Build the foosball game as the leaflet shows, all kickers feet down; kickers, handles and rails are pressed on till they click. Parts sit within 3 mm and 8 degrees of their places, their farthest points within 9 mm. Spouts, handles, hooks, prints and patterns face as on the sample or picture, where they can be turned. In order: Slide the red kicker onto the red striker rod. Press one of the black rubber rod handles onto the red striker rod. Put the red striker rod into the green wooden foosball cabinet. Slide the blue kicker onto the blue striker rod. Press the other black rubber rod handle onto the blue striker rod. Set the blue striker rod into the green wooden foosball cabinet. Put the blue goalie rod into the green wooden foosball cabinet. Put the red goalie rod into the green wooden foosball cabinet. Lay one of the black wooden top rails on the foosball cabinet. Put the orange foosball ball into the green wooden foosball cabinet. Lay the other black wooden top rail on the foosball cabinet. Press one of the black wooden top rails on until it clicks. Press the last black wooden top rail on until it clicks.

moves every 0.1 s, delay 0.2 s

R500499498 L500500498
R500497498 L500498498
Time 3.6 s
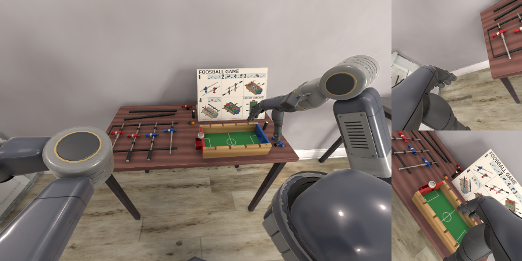C542 R559576342500600500454500589096t515488623i521606624m504606625r487607622l472604602e613581286 L373579304500600500546500411096t515512623i521394624m504394625r487393622l472396602e453551289 E473542

R499492499e500492501 L500492499e500493500
R499485499e499485501 L499485499e500485500
R499478498e499480501 L499479498e499479500
R500474498e500476502 L499475498e499477500
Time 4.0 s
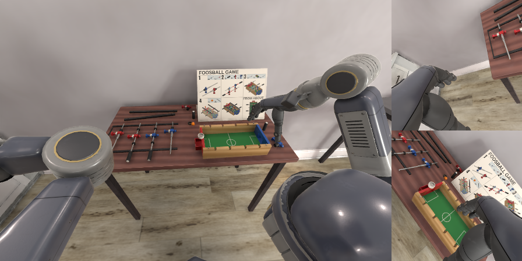C542 R559576342500600500454500589096t515488623i521606624m504606625r487607622l472604602e614582286 L374579304500600500546500411096t515512623i521394624m504394625r487393622l472396602e453552289 E473542

R500473498e501474503 L499474498e499477500
R499478499e500479502 L500479499e499481500
R499480499e500480501 L500479499e500481500
R499481499e500481500 L499481499e500481500
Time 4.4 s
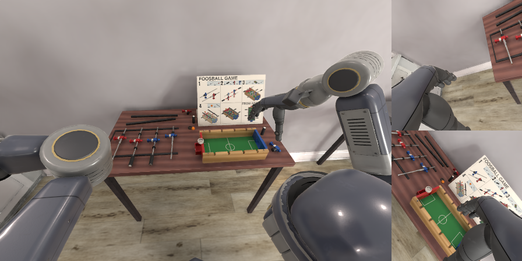C542 R559574342500600500454500589096t515488623i521606624m504606625r487607622l472604602e614581287 L373577304500600500546500411096t515512623i521394624m504394625r487393622l472396602e453551289 E473542

R500480498e500481500 L499481498e500481500
R500479498e500481501 L500480498e500481500
R500480498e500481501 L500480498e500481500
R499481499e500482501 L500481498e500482500
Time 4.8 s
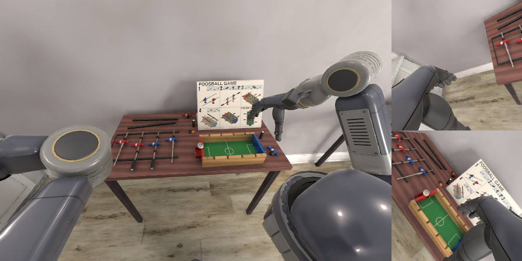C542 R559574342500600500454500589096t515488623i521606624m504606625r487607622l472604602e614581287 L373577304500600500546500411096t515512623i521394624m504394625r487393622l472396602e453551289 E473542

R499483499e499483500 L499483499e500483500
R499487498e499486497 L499487499e501484501
R500493498 L499494498
hold
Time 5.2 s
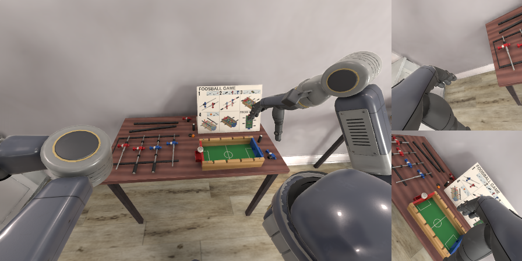C542 R559575342500600500454500589096t515488623i521606624m504606625r487607622l472604602e614581287 L373578304500600500546500411096t515512623i521394624m504394625r487393622l472396602e453551289 E473542

hold
hold
hold
hold
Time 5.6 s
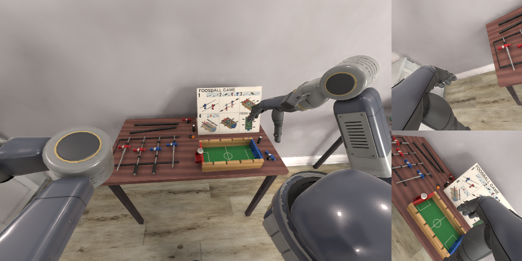C542 R560576342500600500454500589096t515488623i521606624m504606625r487607622l472604602e613581286 L373579304500600500546500411096t515512623i521394624m504394625r487393622l472396602e453551289 E473542

L499499498
L497497498501499501500
L494494498502497503500e498503500
L491491498503496504500e498508501
L488488497504495506500e495511501
L485484497505494507500e495511501
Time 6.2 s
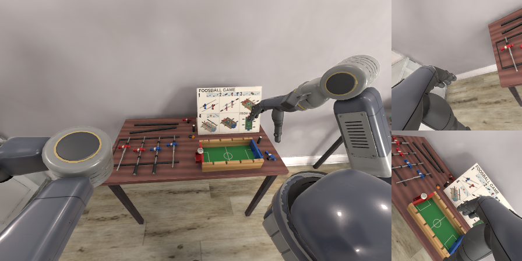C542 R560576342500600500454500589096t515488623i521606624m504606625r487607622l472604602e614581286 L372578304498600501548502412096t515512623i521394624m504394625r487393622l472396602e453551289 E473542

L484481497506493509500e495516501
L484476498508492511500e494517501
L485472499509493512500e493520500
L486467500510493513500e490522499
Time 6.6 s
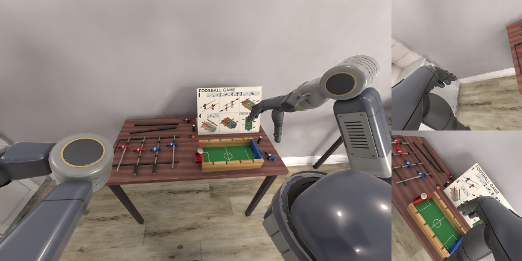C542 R560576342500600500454500589096t515488623i521606624m504606625r487607622l472604602e614581286 L366571304486599507555514417096t515512623i521394624m504394625r487393622l472396602e451557290 E473542

L489463502511494515500e491522498
L494460505512496516500e491525497
L501458508513498517500e488528495
L509456512514501518500e487529493
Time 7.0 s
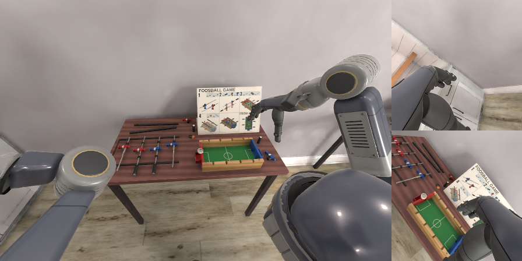C542 R560576342500600500454500589096t515488623i521606624m504606625r487607622l472604602e614581286 L359557305465592519557537427096t515512623i521394624m504394625r487393622l472396602e447565289 E473542

L515460516514503517500e486531491
L514479518512504510500e481536487
L509503519511505502500e475542480
L508520520510507496500e474545474
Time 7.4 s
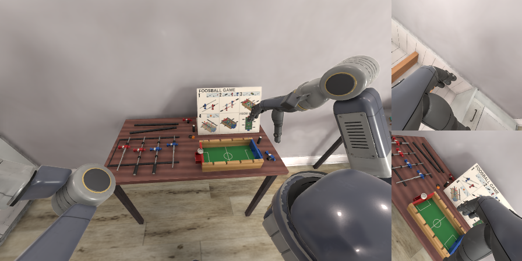C542 R560576342500600500454500589096t515488623i521606624m504606625r487607622l472604602e613581286 L362537312443574536544564437096t515512623i521394624m504394625r487393622l472396602e442578286 E473542

L510531520508509493500e475545469
R499499498 L512539518506511490500e476544463
L509537509502510492500e473535462
L499524494496507499500e468521465
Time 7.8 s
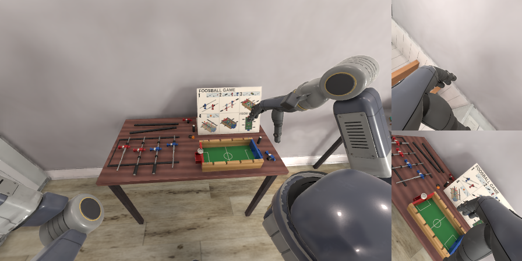C542 R559576342500600500454500589096t515488623i521606624m504606625r487607622l472604602e614581286 L367544322449569551540572443096t515512623i521394624m504394625r487393622l472396602e431597275 E473542

L491516484491505506500e466511467
L488517480489504507500e467508466
L489523479487504506500e470507463
L491528479486505504500e474507461
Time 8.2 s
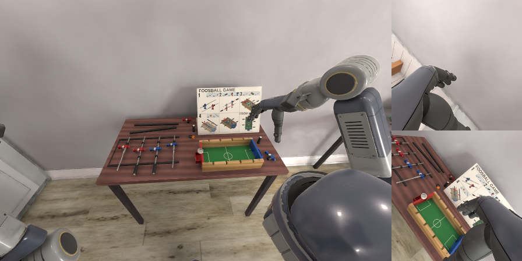C542 R559576342500600500454500589096t515488623i521606624m504606625r487607622l472604602e614581286 L368556322457573553534568435096t515512623i521394624m504394625r487393622l472396602e418608259 E473542

L493532478486505502500e479507460
L494536476486505501500e483507460
L496537474486505499500e487506460
L498539473486505497500e491505460
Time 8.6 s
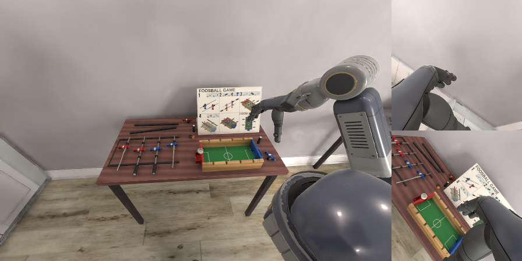C542 R559576342500600500454500589096t515488623i521606624m504606625r487607622l472604602e614581286 L364569313455580540525554420096t515512623i521394624m504394625r487393622l472396602e407611242 E473542

L500540473487505496500e495505461
L503541472488505494500e498505462
L506539471489505493500e500504464
L508537471489505492500e503503467
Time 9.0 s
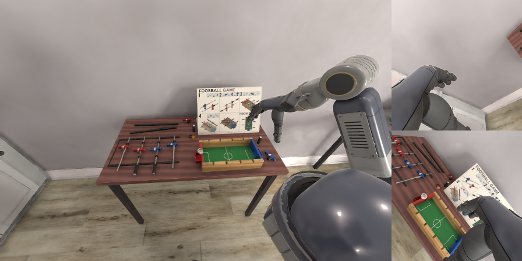C542 R559576342500600500454500589096t515488623i521606624m504606625r487607622l472604602e614581286 L363587301460588526520536409096t515512623i521394624m504394625r487393622l472396602e403614224 E473542

L510535472490504492500e505503470
L511532474492504492500e507503472
L513529475493504491500e508503475
L514526477494504491500e508502478
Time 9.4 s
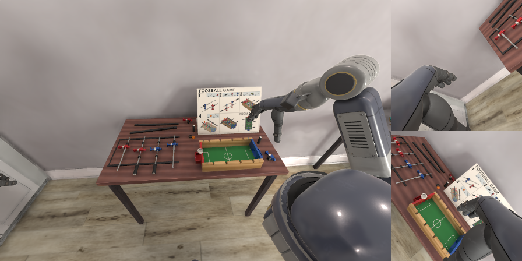C542 R559576342500600500454500589096t515488623i521606624m504606625r487607622l472604602e614581287 L367604288472595513517518403096t515512623i521394624m504394625r487393622l472396602e405616209 E473542

L514524479495503491500e509502480
L513520481495503492500e508501483
L513517483496503493500e508501485
L513514486497502493500e507501487
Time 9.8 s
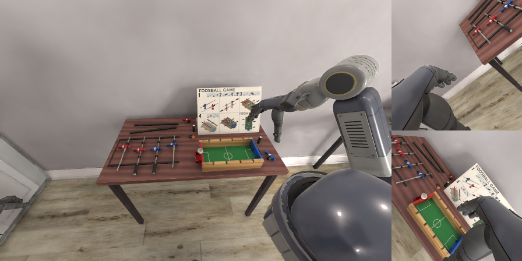C542 R559576342500600500454500589096t515488623i521606624m504606625r487607622l472604602e614581287 L374617278486599505513507401096t515512623i521394624m504394625r487393622l472396602e409618199 E473542

L511511488498502494500e506501490
L509509490499502495500e506501492
L507507492499501496500e504500494
L505504494499501498500e502500496
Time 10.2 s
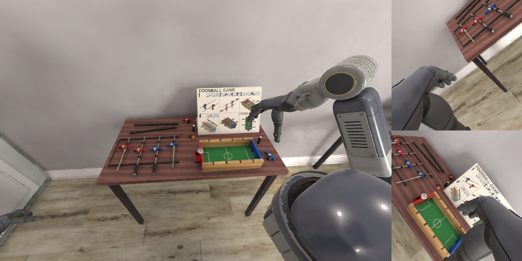C542 R559576342500600500454500589096t515488623i521606624m504606625r487607622l472604602e614581287 L380623272496600501509501400096t515512623i521394624m504394625r487393622l472396602e413619193 E473542

L503502497499501499500e501500498
Le500499499
L501500499
hold
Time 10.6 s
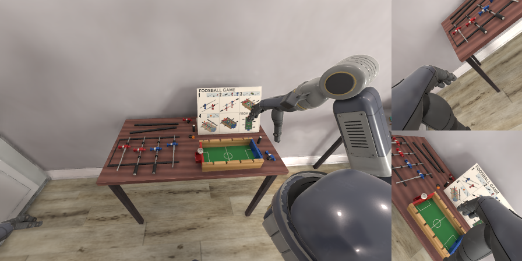C542 R559576342500600500454500589096t515488623i521606624m504606625r487607622l472604602e614581287 L382626270500600500507500400096t515512623i521394624m504394625r487393622l472396602e414619191 E473542

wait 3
L500499499
L500499498
L500499498
hold
hold
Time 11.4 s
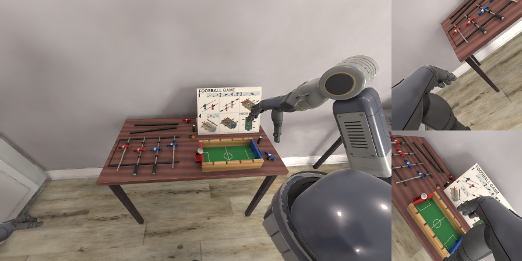C542 R559576342500600500454500589096t515488623i521606624m504606625r487607622l472604602e614581287 L382626270500600499507499400096t515512623i521394624m504394625r487393622l472396602e415619191 E473542

R500500499
R500504501500499500500
R500510505500498501500
R500518509500496501500
R498527512500494501500e488528501
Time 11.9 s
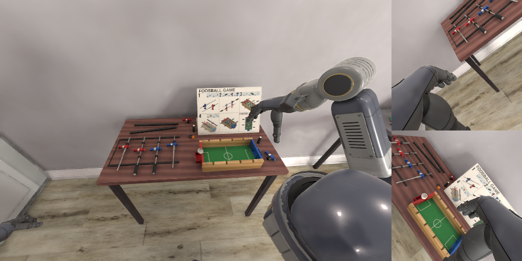C542 R559578343500600500453500588096t515488623i521606624m504606625r487607622l472604602e613582287 L382626270500600499507499400096t515512623i521394624m504394625r487393622l472396602e415619191 E473542

R496536513500492501500e483535500
R492542513500491501500e480537497
R488546512500490500500e478538495
R485548509501490500500e474537494
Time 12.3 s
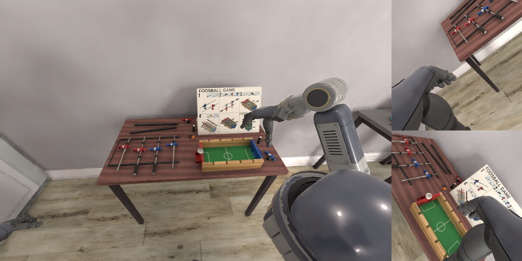C542 R558591349498600499444500583096t515488623i521606624m504606625r487607622l472604602e608593286 L382626270500600499507499400096t515512623i521394624m504394625r487393622l472396602e414619191 E473542

R482548506501489499500e473535492
R479545503501489499500e474530492
R478539500501490499500e476525492
R481531498501492499500e480519493
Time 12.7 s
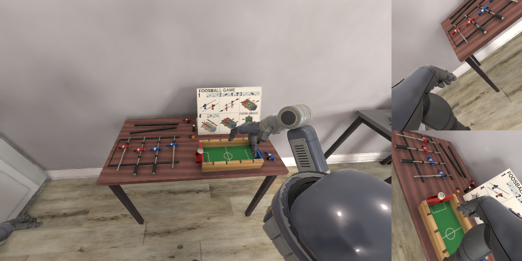C542 R550613353499600499431500573096t515488623i521606624m504606625r487607622l472604602e597609284 L382626269500600499507499400096t515512623i521394624m504394625r487393622l472396602e415619191 E473542

R486522498501494499500e485513495
R492513498500496500500e491507497
R497505498
R500500499
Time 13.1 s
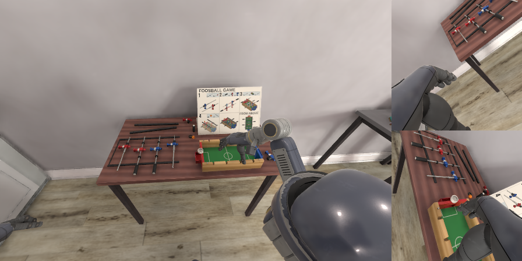C542 R543625352500600500424500565096t515488623i521606624m504606625r487607622l472604602e589618281 L383625269500600499507499400096t515512623i521394624m504394625r487393622l472396602e415619191 E473542

hold
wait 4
R501499498
hold
hold
